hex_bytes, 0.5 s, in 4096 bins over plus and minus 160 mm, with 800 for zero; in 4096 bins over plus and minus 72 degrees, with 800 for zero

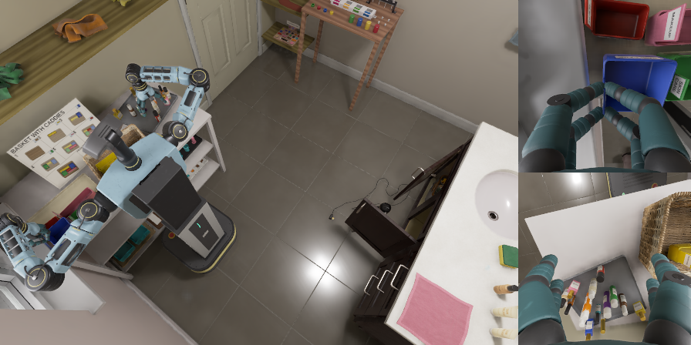R -605 1177 990, 4 100 -5, -74 0 -68, 112, tips 19 -66 131, 19 66 131, -19 66 131, -19 -66 131. L -1044 1283 317, 0 100 0, 62 0 78, 0, tips 19 6 129, 19 -6 130, -19 -7 129, -19 5 130. Base. Camera 2210, -3 90 44, 100 3 0

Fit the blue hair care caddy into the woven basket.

80080080080080080000080080080080080080080080080080080080081D8BF2617F580074BFFF800800800800800800800800800800800800800800800
